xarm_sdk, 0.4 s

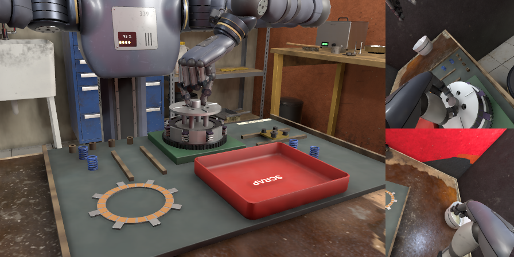R 461 -345 297, 0 0 -100, 92 -39 0, 96, tips 15 -12 123, 21 106 124, 4 106 125, -13 107 122, -28 104 102. L 449 41 112, 0 -3 -100, -7 100 -3, 8, tips 15 -30 125, 16 -62 126, 7 -44 64, -10 -42 57, -22 -41 51. Camera 1060 -232 268, -87 38 -31, 40 92 2
right.set_servo_cartesian([461.2, -345.4, 297.2, 179.9, -0.1, 67.3])
right.set_gripper_position(850)
right.move_thumb(15.0, -12.0, 123.1)
right.move_index(21.1, 105.6, 124.2)
right.move_middle(4.0, 106.3, 125.3)
right.move_ring(-12.5, 106.7, 121.6)
right.move_little(-28.1, 104.4, 102.2)
left.set_servo_cartesian([449.0, 40.8, 112.3, -178.4, 0.0, -176.2])
left.set_gripper_position(69)
left.move_thumb(15.1, -30.3, 124.7)
left.move_index(15.7, -61.9, 126.1)
left.move_middle(6.8, -44.1, 63.8)
left.move_ring(-9.6, -41.7, 56.6)
left.move_little(-21.7, -41.4, 51.3)

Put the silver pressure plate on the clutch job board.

right.set_servo_cartesian([461.1, -345.5, 296.8, 179.9, 0.0, 67.3])
left.set_servo_cartesian([449.2, 28.6, 156.2, -178.4, -0.1, -176.2])
left.set_gripper_position(0)
left.move_thumb(17.1, -46.9, 119.6)
left.move_index(18.1, -45.3, 120.8)
left.move_middle(6.8, -45.1, 62.7)
left.move_ring(-10.6, -42.4, 56.1)
left.move_little(-21.3, -41.2, 51.2)
